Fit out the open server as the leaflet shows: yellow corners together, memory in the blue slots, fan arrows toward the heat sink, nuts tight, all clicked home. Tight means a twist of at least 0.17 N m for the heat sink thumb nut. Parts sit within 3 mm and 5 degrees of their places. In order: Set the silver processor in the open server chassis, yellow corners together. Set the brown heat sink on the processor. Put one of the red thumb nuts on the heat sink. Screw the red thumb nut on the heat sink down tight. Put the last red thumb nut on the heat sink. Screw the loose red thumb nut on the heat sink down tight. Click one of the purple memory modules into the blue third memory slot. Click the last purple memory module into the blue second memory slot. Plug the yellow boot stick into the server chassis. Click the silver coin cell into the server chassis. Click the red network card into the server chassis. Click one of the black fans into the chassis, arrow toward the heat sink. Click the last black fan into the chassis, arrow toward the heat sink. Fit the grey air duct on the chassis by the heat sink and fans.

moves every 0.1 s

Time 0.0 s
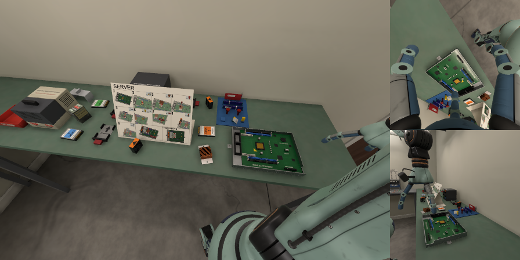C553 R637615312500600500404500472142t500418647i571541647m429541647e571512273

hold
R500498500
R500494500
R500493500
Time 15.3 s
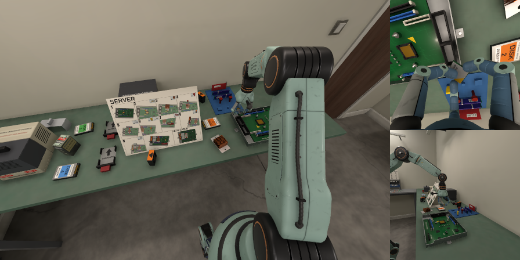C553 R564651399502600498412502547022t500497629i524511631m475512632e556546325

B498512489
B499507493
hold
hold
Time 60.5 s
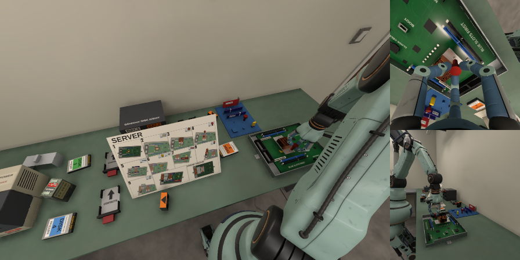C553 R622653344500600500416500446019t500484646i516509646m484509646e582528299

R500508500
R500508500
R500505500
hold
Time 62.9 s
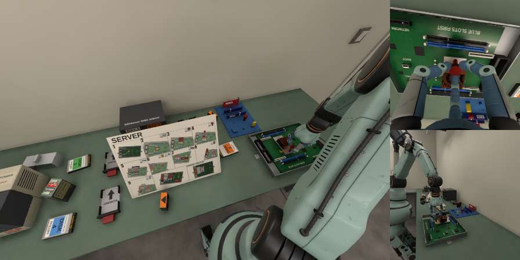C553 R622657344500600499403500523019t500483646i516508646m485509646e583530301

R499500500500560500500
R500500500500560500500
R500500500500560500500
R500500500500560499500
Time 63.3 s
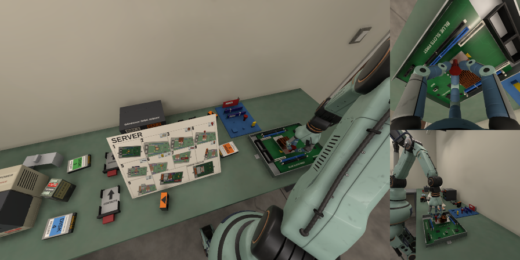C553 R622657344500600499456500590019t500483646i516508646m485509646e583530301

R500500500500560499500i481493490m516489490
R500500501500560500500
R500500501501560500500
R500500500501560500500
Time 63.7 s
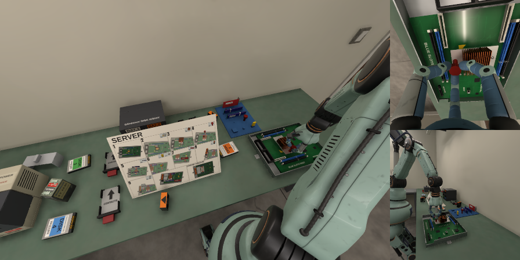C553 R622657344500600499544501590019t500483646i516508646m485509646e583530301

R500500500500559500500
R500500501500560500500
R500500500500561499500
R501500500500560499500
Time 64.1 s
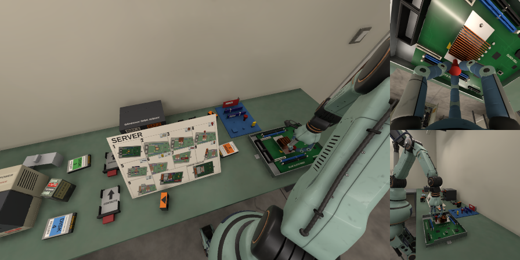C553 R622657344500600500597500522019t500483646i516509646m485509646e583530301

R501500500500559500500
R501500500500561500500
R500500500500560500500
R500500500500561499500
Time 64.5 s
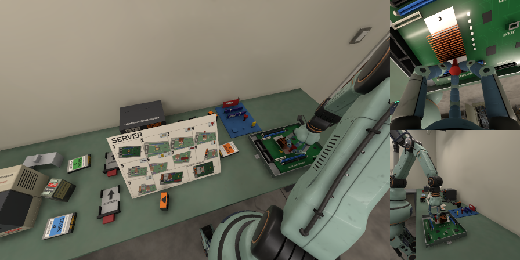C553 R622657344499600499579500438019t500483646i516509646m485509646e583530301

R500500500500560499500
R500500500500560499500
R500500499500560500500
R500500499500560500500
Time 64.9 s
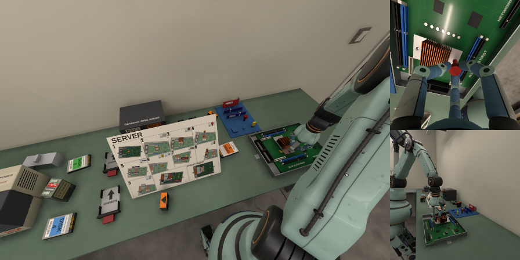C553 R622657344500600500500500400019t500483646i516509646m485509646e583530301

R500500499500555500500
R500500500500534499500
R500500500500513500500
hold
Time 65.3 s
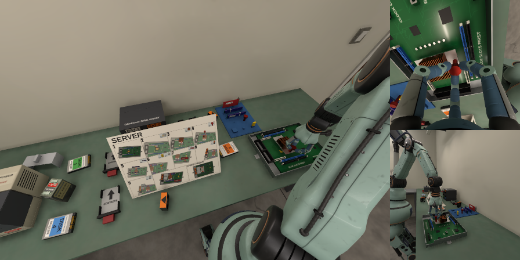C553 R622657344500600500449500414019t500483646i516509646m485509646e583530301

hold
Rt500511495i486494493m512492493
R500500500500495500500t500504499i495498498m504497498
R500500500500475500500t500499500i501500500m499500500
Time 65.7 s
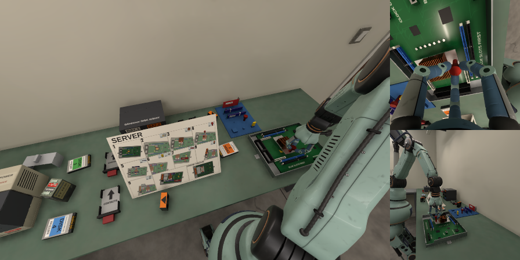C553 R623657344500600500452500412020t500483647i516509646m484509646e583530301

R499500499500453500500t500497500i503501500m498502500
R499500499500443500500t500495500i504502500m497503500
R500500500500440500500t500494500i505503500m496504500
R500500500500440500500i503502500m497502500
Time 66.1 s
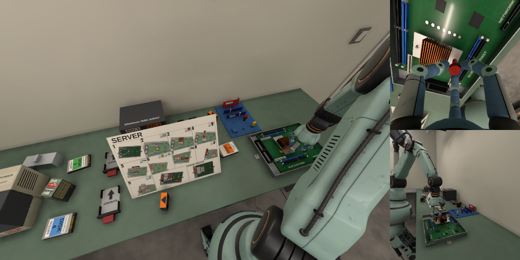C553 R622657344500600500527500404029t500478647i520511646m481511647e583530301

R500500500500439500500t500498500
R500500500500440500500
R500500500500440500500
R500500500499440500500
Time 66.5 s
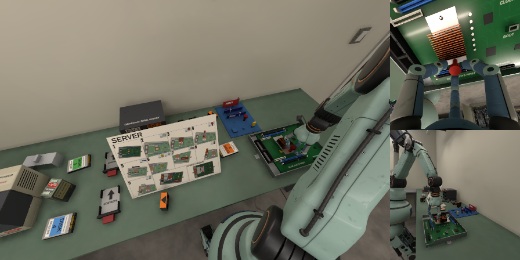C553 R622657344500600500592500461032t500476647i521512646m479512647e583530301

R501500500499439500500
R500500500500441501500
R500500500500440501500
R500500500500440500500
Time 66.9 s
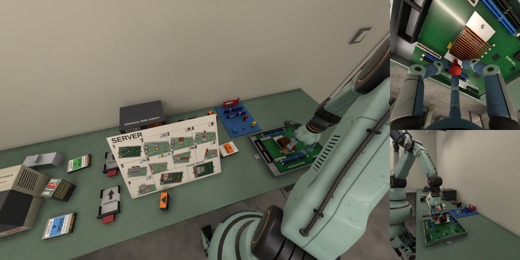C553 R622657344500600500588500547032t500476647i521512646m479512647e583530301

R500500501500440500500
R500500500500440500500
R500500500499439500500
R500500500499440500500
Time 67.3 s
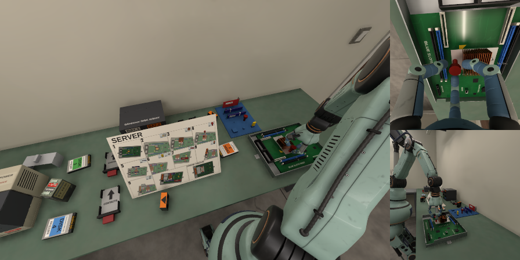C553 R622657344500600500517500598032t500476647i521512646m479512647e583530301

R500500500500440501500
R500500500500441501500
R500500500500440500500
R500500500500440500500
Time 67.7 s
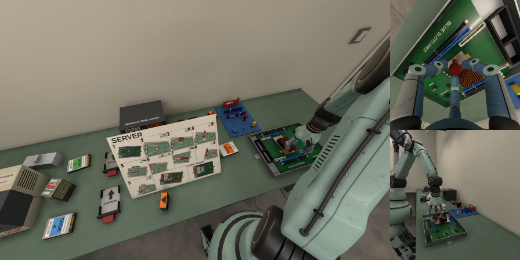C553 R622657344500600500434500575032t500476647i521512646m479512647e583530301

R500500500500440500500
R500500500500441500500
R500500500500440500500
R500500500500439500500
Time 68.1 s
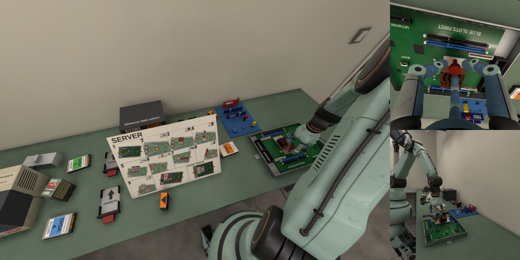C553 R622657344500600500400500495032t500476647i521512646m479512647e583530301

R500500500500445500500
R500500500500466500500
R500500500500487500500
hold
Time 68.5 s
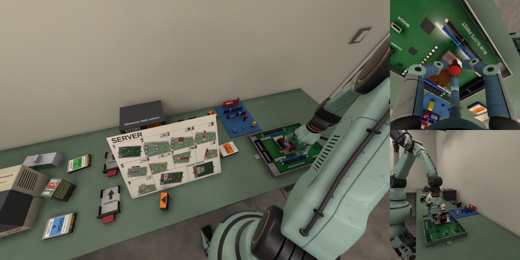C553 R622657344500600500417500445032t500476647i521512646m479512647e583530301

hold
R500500500500501500500t500506500i496498500m504498500
hold
Rt500506500m504498500
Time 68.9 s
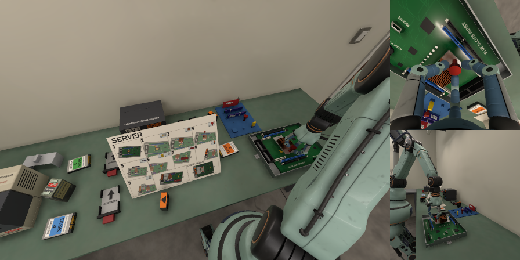C553 R622657344500600500416500445026t500480647i519511646m481511647e583530301

R500500500500504500500t500506500i496498500m504497500
R500500500500525500500t500501499i496498500m504497500
R500500500500548500500t500500499i496498500m504497500
R500500500500559500500t500507497i494497497m506496497
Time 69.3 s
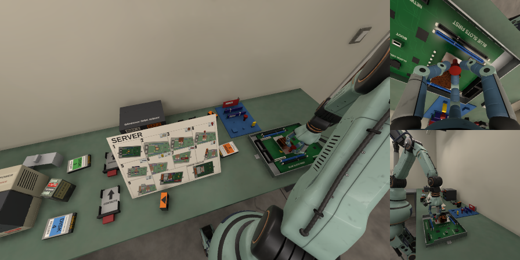C553 R622657344500600500402500478022t500481647i517509647m484509647e583530301

R500500500500561500500t500513495i488494493m512493493
R500500500500561499500t500517493i483491490m517490489
R500500500500560500500i483491490
R499499500500560500500m516489490
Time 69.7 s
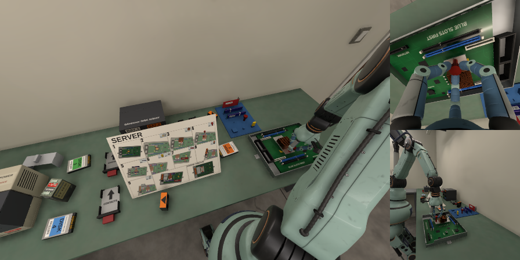C553 R622657344500600500422500562018t500483647i516508646m486509646e583530301

R500499500500561500500
R500500500500561500500
R500499501500560500500
R500499501500560500500
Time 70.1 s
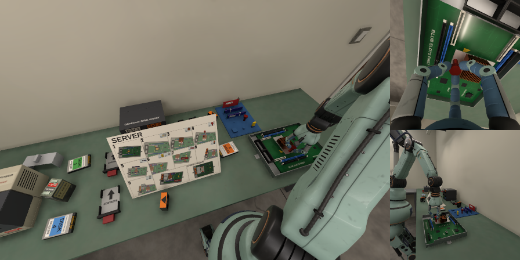C553 R623657344500600499489501599018t500483647i516509646m485509646e583530301

R500499501500561499500
R500499501500561499500
R500499501501560500500
R500499501501560500500
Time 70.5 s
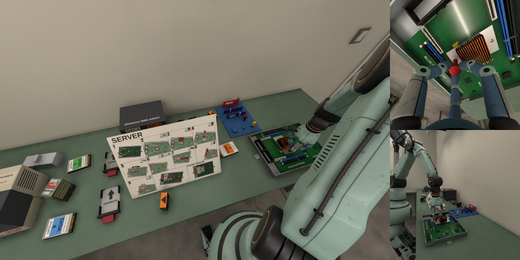C553 R622657344500600499579501562018t500483647i516509646m485509646e583530301

R500499501500560499500
R500499501500560499500
R500499500501561499500
R501499500501560499500
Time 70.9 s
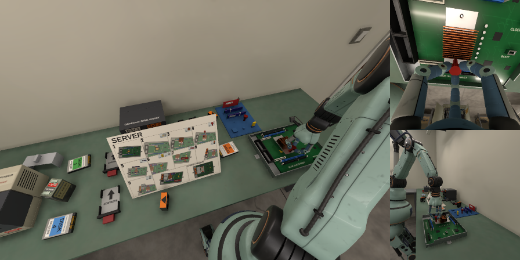C553 R622657344500600499597500477018t500484647i515509646m485509646e583530301

R501499500500561500500
R501499500500561500500m516488490
R501499500500560499500
R500499500500561499500
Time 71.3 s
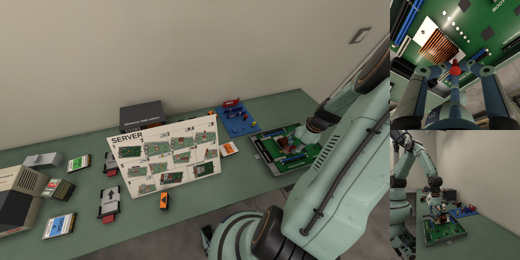C553 R622657344500600499543500410018t500483647i515509646m485509646e583530301

R500499500500560500500
R500499500500560500500
R500499500500556499500
R500499500500536499500
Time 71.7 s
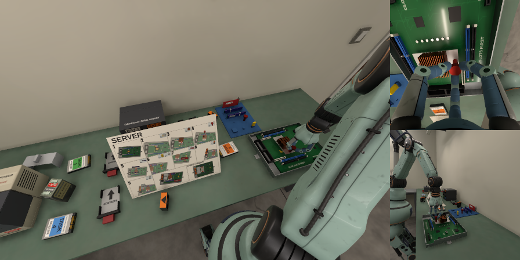C553 R622657344500600500467500406018t500484647i515509646m485509646e583530301

R500499500500513500500
hold
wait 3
R500498499
hold
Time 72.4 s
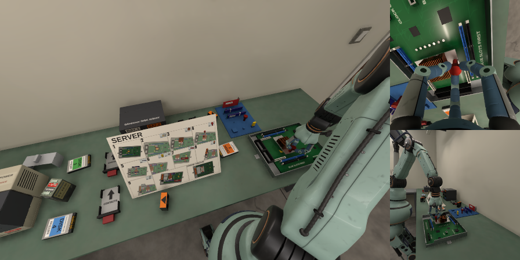C553 R622657344500600500448500414018t500483647i515509646m485509646e583530301

hold
Rt500511495i487493493m513491492
R500498500500496500500t500504499i496498498m504497498
R500498500500475500500t500499500i501501500m499501500
R500498500500453500500t500497500i503501500m498502500
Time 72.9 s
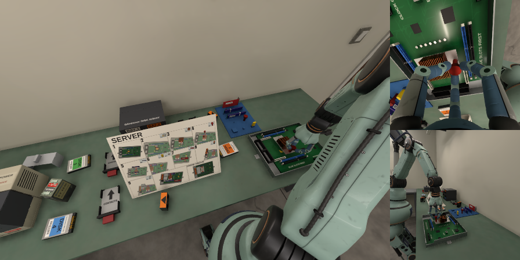C553 R622657344500600500462500408021t500483647i516510646m483509647e583530301

R499499500499442500500t500495500i505502500m497503500
R499500500499440500500t500493499i506503500m496503499
R500501500500440501500t500495499i503502500
R501500499500441501500i501500500m498501500
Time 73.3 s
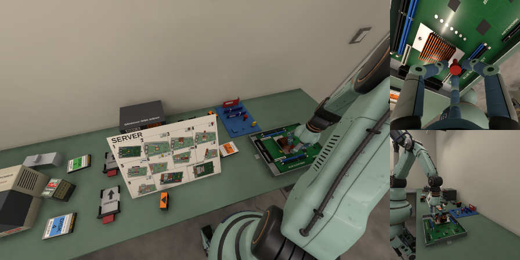C553 R622657344500600499547499412032t500476647i521513646m480512646e583530301

R500500499500440500500
R500500500500440500500
R500500501500439500500t500501500
R500500500500440501500
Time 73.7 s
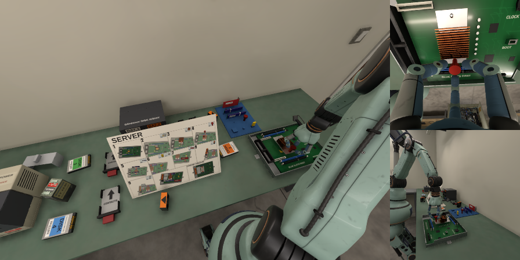C553 R622657344500600500598500482033t500475646i521512646m479513647e583530301

R500500500500440501500
R500500500500440500500
R500500500500441500500
R500500500500440500500
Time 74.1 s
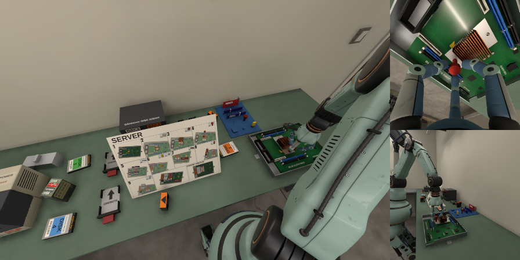C553 R622657344500600500582500557032t500476646i521512646m479513647e583530301

R500500500499440500500
R500500500499440500500
R500500500500440501500
R500500500500440501500
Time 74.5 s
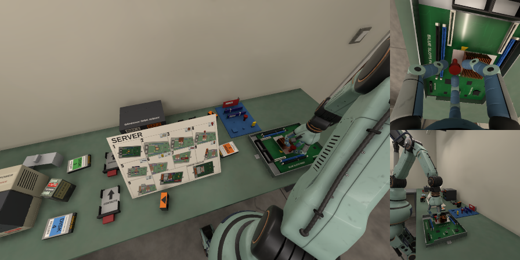C553 R622657344500600500496500600032t500476646i521512646m479513647e583530301

R500500500500440500500
R500500500500440500500
R500500500500439500500
R500500500500440500500
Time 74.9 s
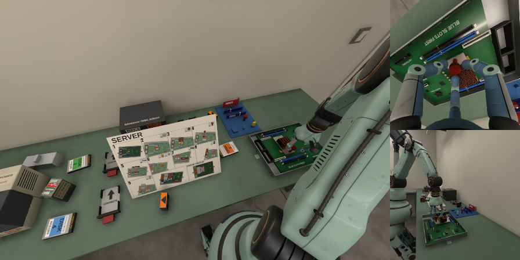C553 R622657344500600500419500559032t500476646i521512646m479513647e583530301

R500500500500440500500
R500500500500440500500
R500500500500440500500
R500500500500444500500
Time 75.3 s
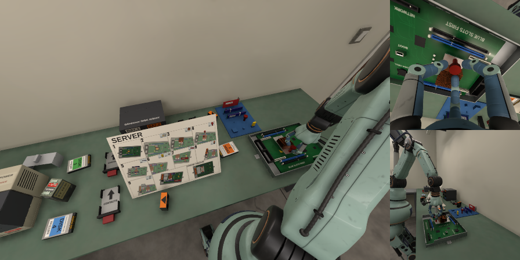C553 R622657344500600500401500486032t500476646i521512646m479513647e583530301

R500500500500464500500
hold
R500500500500498500500
hold
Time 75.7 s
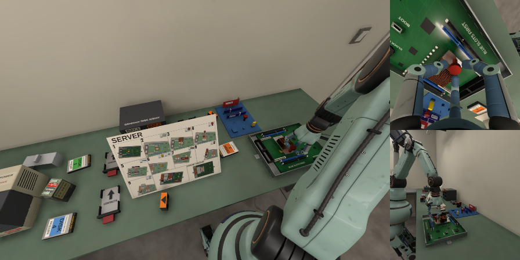C553 R622657344500600500416500446032t500476646i521512646m479513647e583530301

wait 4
R500501500
hold
hold
hold
Rt500504500i496498500m504497500
hold
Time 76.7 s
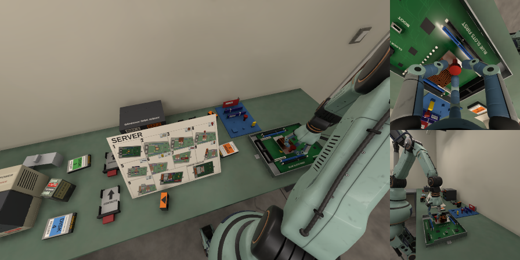C553 R622657344500600500416500446031t500477646i520512646m479512647e583530301

Rt500504500m504497500
R500501500500505500500t500504500i496498500m505497500
R500501500500525500500t500504500m505498500
R500500500500547500500t500502500i501500500m501500499
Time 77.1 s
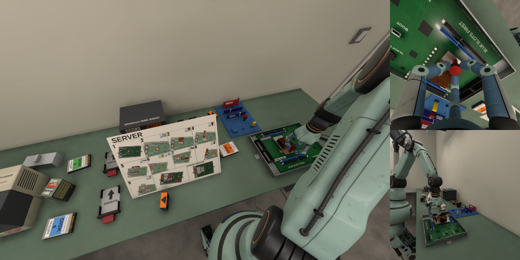C553 R622657344500600500409500459022t500481647i517509647m484510647e583530301

R500500500500558500500t500504498i494497497m506496496
R500501500500560500500t500509495i486493493m513491492
R500500500500560500500t500513493i481491490m517488490
R500500500500560500500m516489491
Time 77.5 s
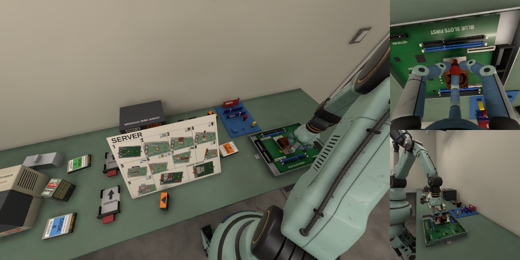C553 R622658344500600500410500544019t500482646i516508646m485509646e583530301

R500499500500560500500i483492491m516490491
R500499500500560500500
R500500500500560500500
R500499500500561499500
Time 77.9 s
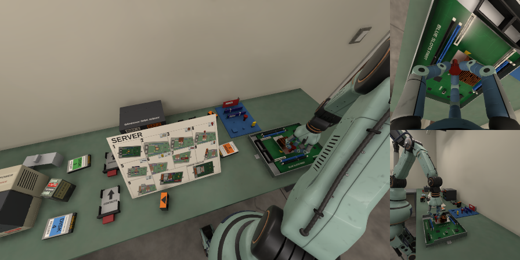C553 R622658344500600500479500598019t500482646i515509646m485508646e583530301

R500499500500559500500
R500499500500560500500
R500499500500561500500
R500499500500561500500
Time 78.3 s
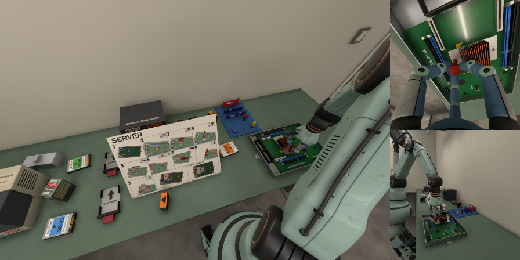C553 R622658344500600499563501578019t500482646i515509646m485508646e583530301

R500499500500560500500
R500499500500561499500
R500499500500561499500
R500499500500560500500
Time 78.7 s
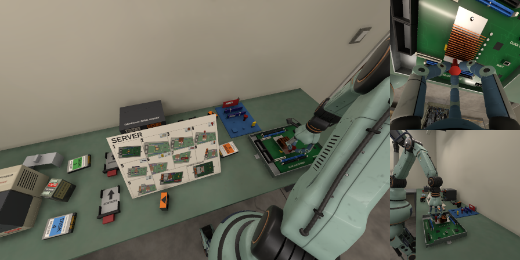C553 R622658344500600499600500499019t500482646i515509646m485508646e583530301

R500499500500560500500
R500499500500560499500
R500499500500561499500
R500499500501561499500
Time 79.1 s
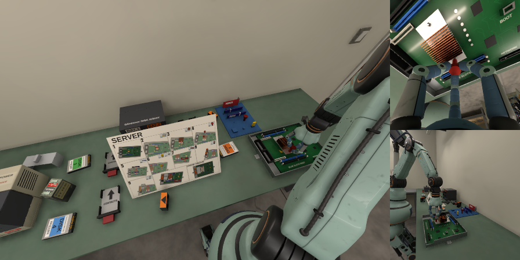C553 R622658344500600499562499421019t500482646i515509646m485508646e583530302

R500499500501560500500
R500499500500559500500
R500499500500560500500
R500499500500557499500i485491491m517491491
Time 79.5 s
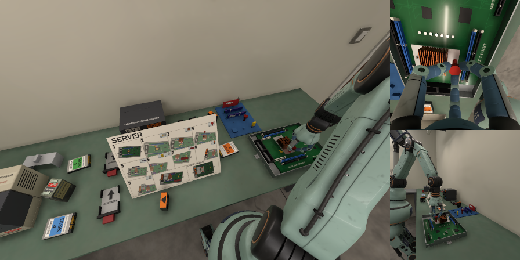C553 R622658344500600500478500402019t500483646i515509646m485508646e583530301

R500499500500536500500
R500499500500513500500
hold
hold
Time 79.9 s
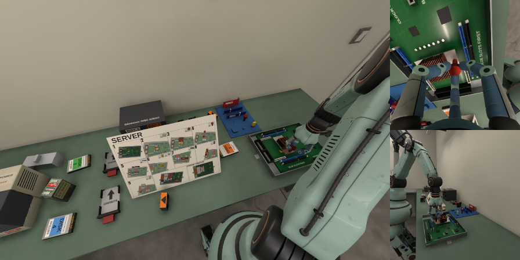C553 R622658344500600500448500414019t500483646i515509646m485509646e583530301

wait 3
R500498500
hold
hold
Rt500509496i488493494m512493494
R500498500500496500500t500503499i496498498m504497498
R500498500500475500500t500499500i501501500m499501500
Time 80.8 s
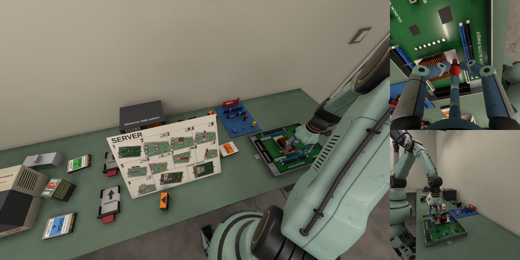C553 R622657344500600500455500411020t500482646i516510646m484508646e583530301

R500499500500453500500t500497500i503501500m498502500
R500499500500443500500t500496500i504501500m497503500
R500500500500440500500
R500500500500439500500m498502500
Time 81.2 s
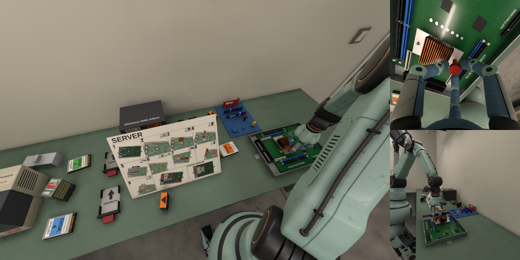C553 R622657344500600500537500407028t500478646i519511646m481511647e583530301

R500500500499439500500t500499500i501501500m498501500
R500500500499440501500t500499500i501501500
R500501500500440501500t500498500
R500500500500440501500
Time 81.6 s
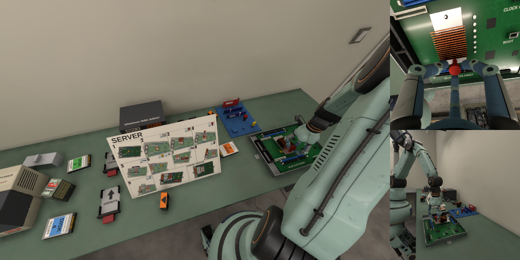C553 R622657344500600499596500471031t500476646i520512646m479512647e583530301

R500500499500440500500
R500500500500441500500
R500500500500440500500
R500500500500440501500
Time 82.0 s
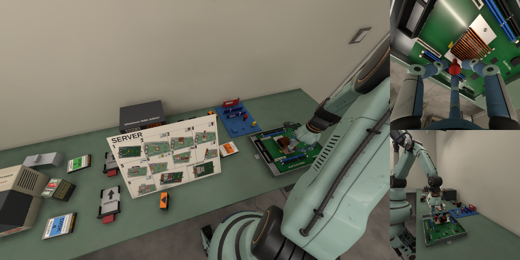C553 R622657344500600500583500556032t500476646i520512646m479512647e583530301

R500500500500440501500
R500500500500440500500
R500500500500440500500
R500500500500439500500
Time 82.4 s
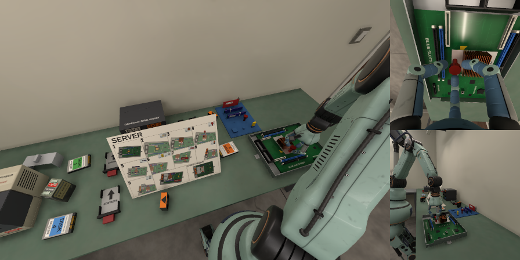C553 R622657344500600500507500600032t500476646i520512646m479512647e583530301

R500500500500440500500
R500500500499440500500
R500500500499441500500
R500500500500440500500
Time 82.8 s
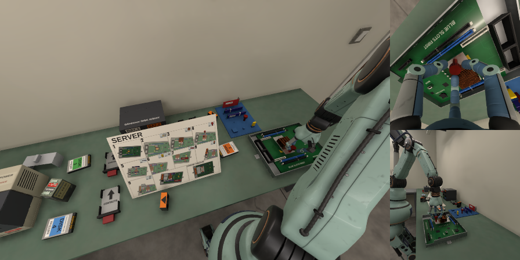C553 R622657344500600499427500568032t500476646i520512646m479512647e583530301

R500500500500440500500
R500500500500440500500
R500500500500439501500
R500500500500440501500
